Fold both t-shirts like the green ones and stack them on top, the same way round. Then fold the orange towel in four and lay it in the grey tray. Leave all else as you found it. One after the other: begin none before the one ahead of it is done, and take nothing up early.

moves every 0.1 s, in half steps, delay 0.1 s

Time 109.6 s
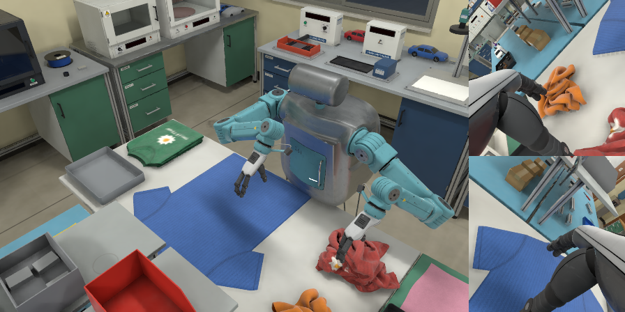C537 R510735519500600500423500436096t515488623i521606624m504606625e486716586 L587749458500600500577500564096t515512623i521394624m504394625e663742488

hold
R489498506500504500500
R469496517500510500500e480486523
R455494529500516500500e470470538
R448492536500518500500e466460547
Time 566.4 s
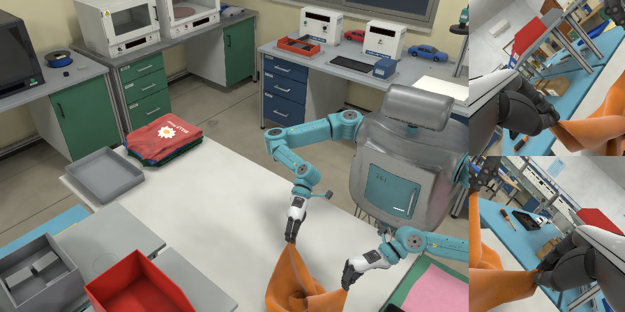C537 R540745467481591462460458419000t516539625i520554625m505554626e536724573 L574744423460590485585543530000t512455623i521454624m503452625e686721427

R483440530487496506500e496480540 L505440519496498512500
R485440530487496506500 L505440519496496514500
R485436530487496506500 L505438519496496514500
R485434532487494506500 L507436521494498513500
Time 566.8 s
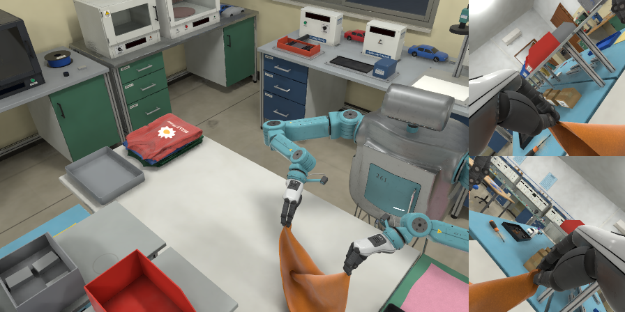C537 R537732473478586453464448422000t516540625i520554625m505554626e535720583 L575732427452586482580552530000t512455623i521454624m503452625e688718427

R485434532485494506500 L509432522494498515500
R484432534485496506500 L508432524494496515500
R486432534485496508500 L506432523494496515500
R487432532485496508500 L506432523494498515500e498478500
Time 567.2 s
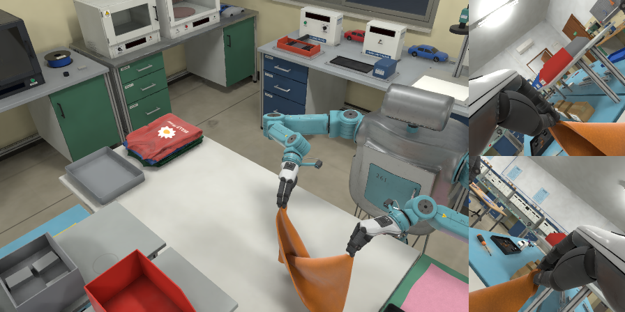C537 R533717480476579443469439427000t516540625i520554625m505554626e535716592 L576717432443579476573561529000t512454623i521454624m503452625e688715426

R487432532485496506500e506480539 L508432524494498515500e498476500
R489430531485496506500e506478535 L511432522494496515500e496478501
R491430529485496506500 L509432522495496515500e491480503
R492432527487496506500 L507430521496498514500e491478503
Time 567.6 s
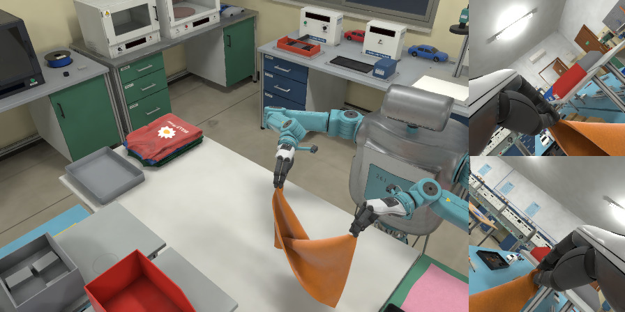C537 R531702486475571434475429434000t516540625i520554625m505554626e536712600 L578702436435571472565571528000t512454622i521454624m503452625e687711426

R492434525487498506500 L507434519494498513500e493474503
R494436523487498504500 L509434518494498513500e493476503
R495434521487498504500 L510436516494498511500t507474487
R495436519487498504500 L508438515494498509500m503512494
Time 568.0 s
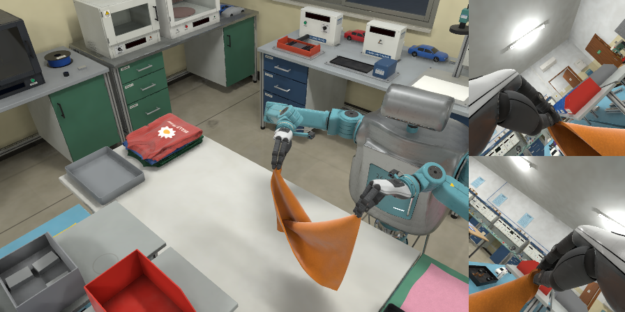C537 R529687491474563427479423441000t516540625i520554625m505554626e537709605 L579687440429563468557578526000t512453622i521456624m502451626e686706427

R495440517489498504500 L506440515494498509500
R497444518489498504500 L506444513496498510500m503513493
R497446516489498502500 L506444511496498510500
R498450514491498503500 L506450511496498510500e497474506
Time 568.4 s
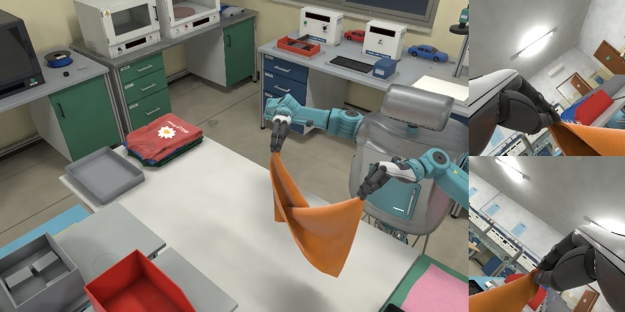C537 R528674495473556422482417447000t516540625i520554625m505555626e538707606 L581674443426557465552582524000t512453622i521456624m503450627e684701428

R500454512491498503500 L504454511494498509500m502515491e497476506
R500460510491500503500 L505460507497500508500
R499464508493500503500 L505466507497500506500
R499478504 L503478507
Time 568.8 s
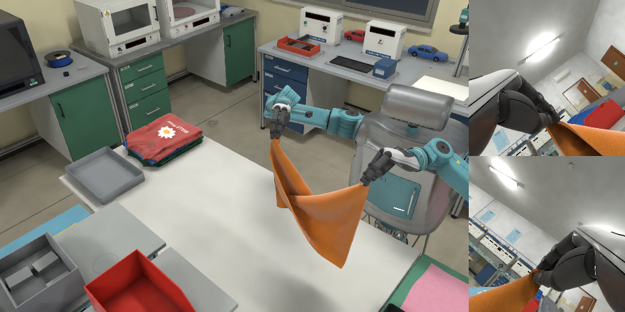C537 R528664497473551418484414452000t516540625i520554625m505555626e538705606 L582664445423551463546586522000t511452622i521457623m502450627e682696429

hold
L498500500m503511494
hold
Lt503507503i500495502m502499500
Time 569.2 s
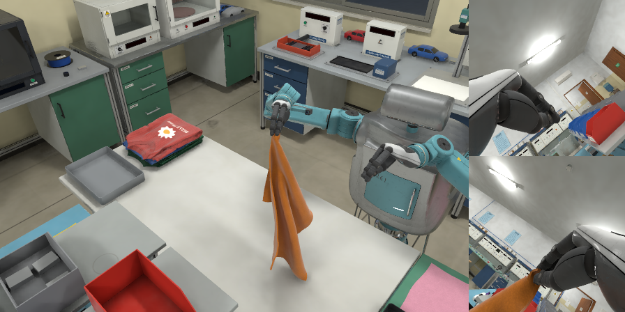C537 R528663498473550418484414452000t516540625i520554625m505555626e538704606 L582663446422551462546586521000t512451622i521457623m502452626e682695430

Li500493502m502498499
hold
Li500496501
Lt502502500i501498500m500502499
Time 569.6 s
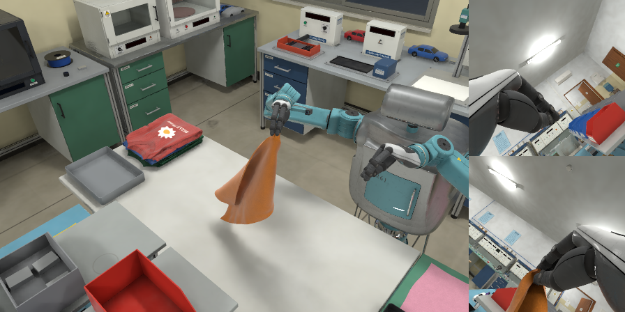C537 R528663498473550418484414452000t516540625i520554625m505555626e538704606 L582663445422551462546586521000t512452623i521453624m504448626e682695430

Lt502503500m500501499
Lt501505501i502496502m499500500
Lt501506501
Lt500505501i502495502
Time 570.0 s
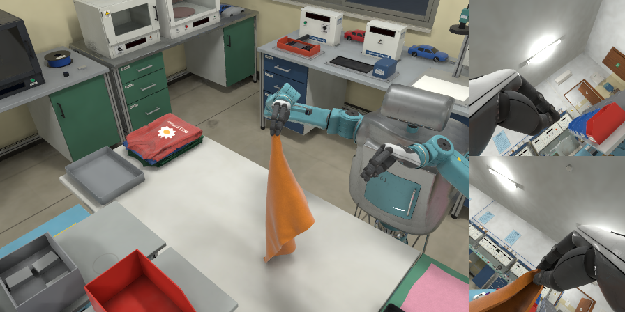C537 R528663498473550418484414452000t516540625i520554625m505554626e538704606 L582663445422551462546586521000t512452622i522454624m503448626e682695430

Lt500504500i502497501
hold
hold
R500500500 Li502496501
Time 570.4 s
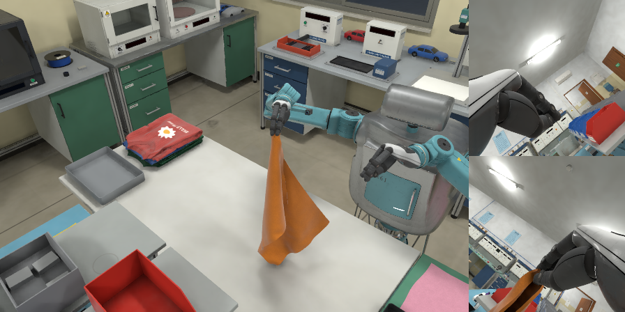C537 R528663498473550418484414452000t516540625i520554625m505555626e538704606 L582663445422551462546586521000t512453621i523454624m503449626e682695430

Lt499503501
Li502495502
hold
hold
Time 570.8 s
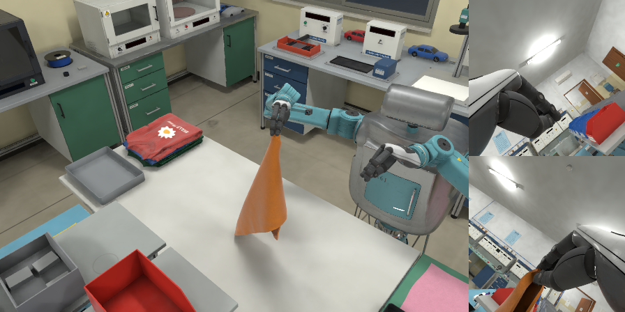C537 R528663498473550418484414452000t516540625i520554625m505555626e538704606 L582663445422551462546586521000t512453621i523454624m503448626e682695430

Lt499503500
hold
hold
hold
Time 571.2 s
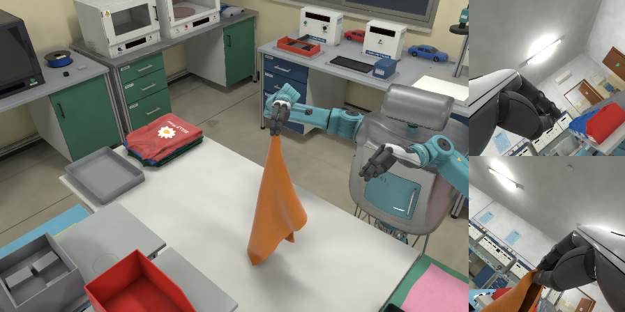C537 R528663498473550418484414452000t516540625i520554625m505554626e538704606 L582663445422551462546586521000t512454620i525450626m503448626e682695430

hold
hold
Lt499501501
Li499500500
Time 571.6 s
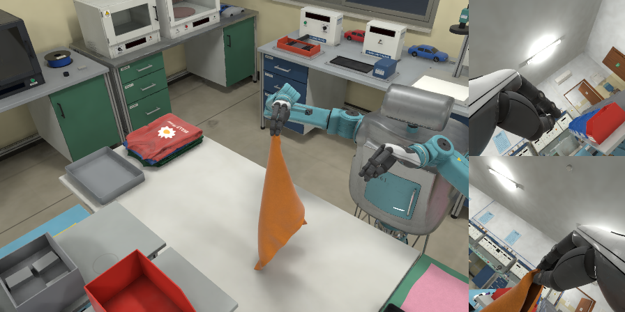C537 R528663498473550418484414452000t516540625i520554625m505555626e538704606 L582663445422551462546586521000t512455620i525450626m503448626e682695430

Li498501500
hold
Lm500501500
hold
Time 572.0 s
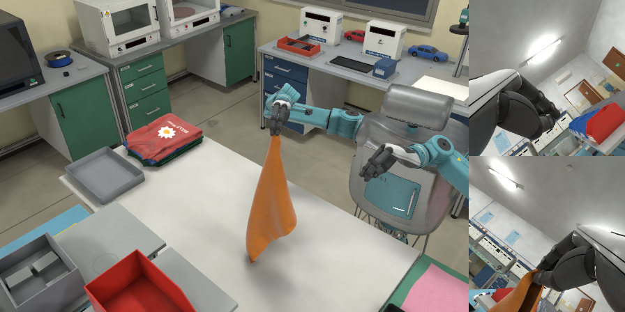C537 R528663498473550418484414452000t516540625i520554625m505555626e538704606 L582663445422551462546586521000t512455621i523450626m503448626e682695430

Lt499500501i500501500
Lm500501499
Li499502499
hold
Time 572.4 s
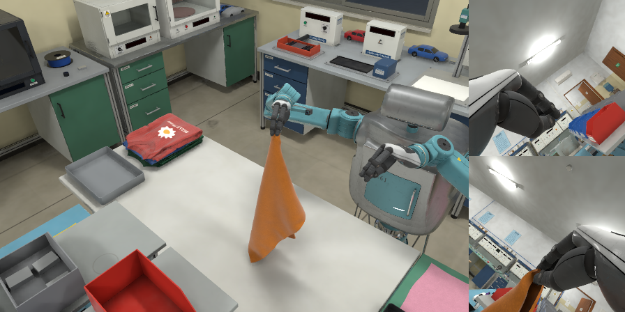C537 R528663498473550418484414452000t516540625i520554625m505555626e538704606 L582663445422551462546586521000t512455622i523451625m502448627e682695430

hold
hold
hold
hold
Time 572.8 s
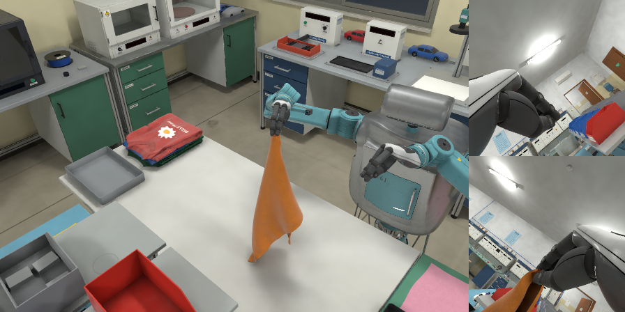C537 R528663498473550418484414452000t516540625i520554625m505555626e538704606 L582663445422551462546586521000t511455622i522453625m502448626e682695430

Lt499500499
Li501499500
hold
hold
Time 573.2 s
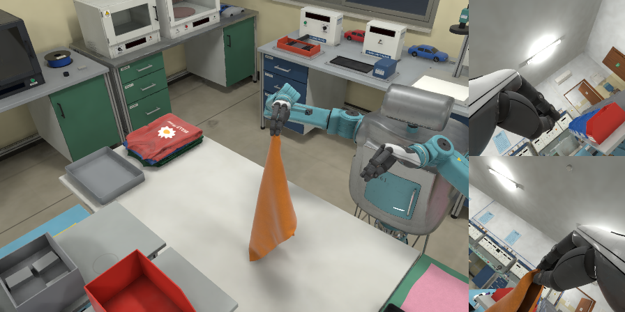C537 R528663498473550418484414452000t516540625i520554625m505555626e538704606 L582663445422551462546586521000t511455621i522453624m502448626e682695430

hold
hold
Li500498501
hold
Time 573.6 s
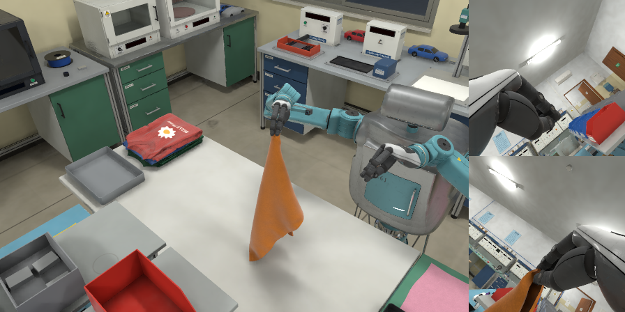C537 R528663498473550418484414452000t516540625i520554625m505555626e538704606 L582663445422551462546586521000t511456621i523454624m502448626e682695430

hold
hold
hold
hold
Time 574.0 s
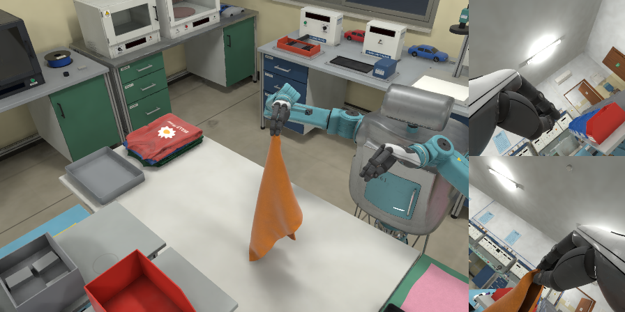C537 R528663498473550418484414452000t516540625i520554625m505555626e538704606 L582663445422551462546586521000t511455621i523451625m502448626e682695430

hold
Li500501500
Li499501500
hold
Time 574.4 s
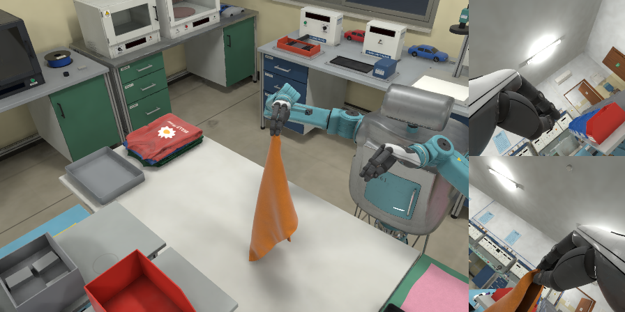C537 R528663498473550418484414452000t516540625i520554625m505555626e538704606 L582663445422551462546586521000t511455621i523451625m502448626e682695430

hold
Li500501500
hold
hold
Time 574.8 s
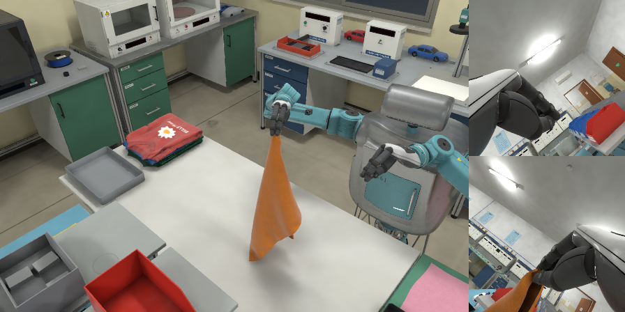C537 R528663498473550418484414452000t516540625i520554625m505555626e538704606 L582663445422551462546586521000t511455621i522452625m502448626e682695430

hold
hold
hold
hold
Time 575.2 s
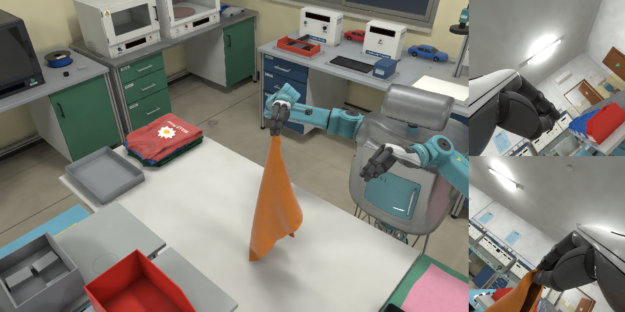C537 R528663498473550418484414452000t516540625i520554625m505555626e538704606 L582663445422551462546586521000t511455621i522452625m502448626e682695430

Lt499501500
Li499501499
hold
hold
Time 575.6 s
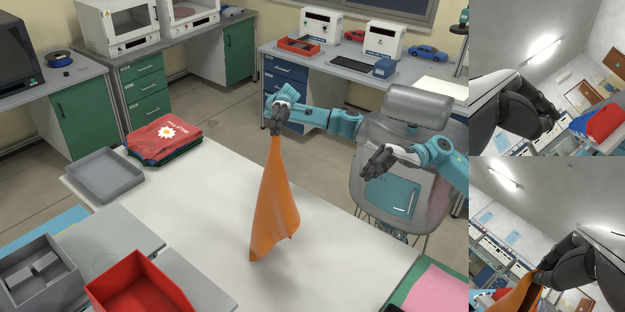C537 R528663498473550418484414452000t516540625i520554625m505555626e538704606 L582663445422551462546586521000t511455621i522452625m502448626e682695430

Li500501500
hold
hold
hold
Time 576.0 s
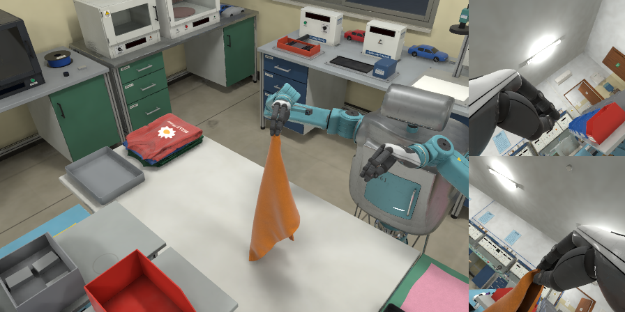C537 R528663498473550418484414452000t516540625i520554625m505555626e538704606 L582663445422551462546586521000t511455621i522451625m502448626e682695430

hold
hold
hold
hold
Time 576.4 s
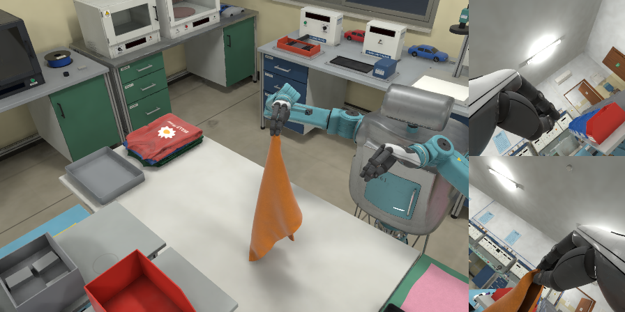C537 R528663498473550418484414452000t516540625i520554625m505555626e538704606 L582663445422551462546586521000t511455621i522452625m502448626e682695430

hold
hold
L506522501500506498500t499503501i500499500m500499500
L512546502503514494500t499516503i501487503m499488502
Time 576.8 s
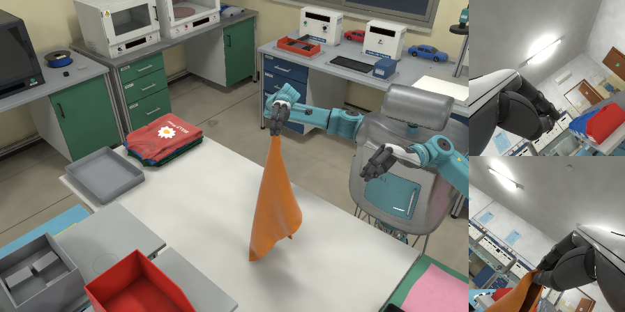C537 R528663498473550418484414452000t516540625i520554625m505555626e538704606 L582663446422551463546586521000t511456621i522452625m502448626e682695430

L516566501504520490500t499531503i501472502m499473502
L518574503504524488500t501534501i501469500m499469500
L519582505504526488500i499477498m501479498e560540489
L519588507504528486500t502512499i498487498m502489498
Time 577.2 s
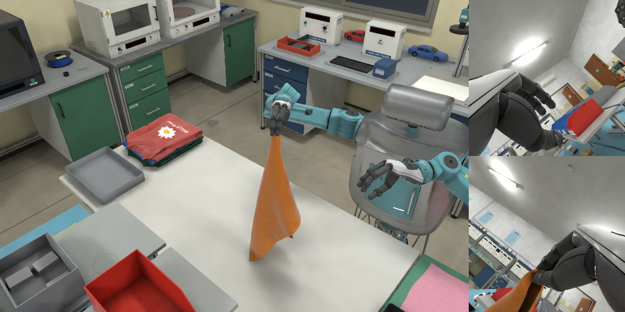C537 R528663498473550418484414452000t516540625i520554625m505555626e538704606 L585678447421557476555582516047t510485624i523425627m501421628e690703427

L521594509504530486500t502504500
L518598511504532486500t502500501
L518600515502532486500i500499500
L515598519500530486500t502499500m501500499
